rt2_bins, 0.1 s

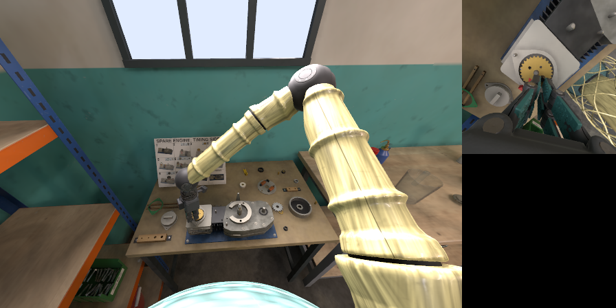R 528 140 927, -4 7 -100, -91 -42 1, 7. Camera 137 -7 1575, 79 -6 -61, -7 -100 0

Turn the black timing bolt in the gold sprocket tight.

0 130 129 128 128 127 90 255
